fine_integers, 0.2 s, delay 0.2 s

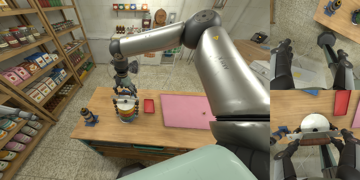R 553 -69 305, 0 0 -100, -34 -94 0, 81, tips 0 -51 145, 23 78 145, 0 48 147, -23 77 145. L 392 371 446, 0 0 -100, 0 -100 0, 126, tips 0 76 145, 23 -74 147, 0 -74 147, -23 -74 147. Base. Head -16 45. Camera 134 -21 755, 68 -20 -71, -28 -96 0
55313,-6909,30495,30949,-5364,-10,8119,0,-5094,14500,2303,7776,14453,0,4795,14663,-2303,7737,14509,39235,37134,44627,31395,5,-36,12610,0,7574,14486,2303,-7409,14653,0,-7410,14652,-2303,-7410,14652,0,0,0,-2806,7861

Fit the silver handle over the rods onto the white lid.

55227,-7166,30527,30951,-5367,-8,6624,0,-2038,14076,2303,7858,14442,0,362,13580,-2303,7808,14502,39212,37127,44636,31409,2,-33,12610,0,7574,14486,2303,-7410,14652,0,-7410,14652,-2303,-7410,14652,10,6,1,-2795,7860
